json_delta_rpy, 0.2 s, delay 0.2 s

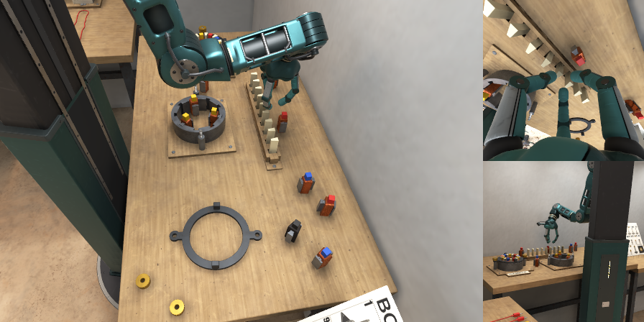R 361 194 118, -2 0 -100, 56 -83 -1, 27, tips 0 -22 153, 19 11 152, -19 11 153. Base. Camera 316 -465 665, -3 62 -78, 99 11 5

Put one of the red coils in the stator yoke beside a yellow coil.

{"arm": {"position": {"x": 6.5, "y": 0.6, "z": -1.2}, "rotation": {"roll": -0.1, "pitch": -0.2, "yaw": 0.8}}}
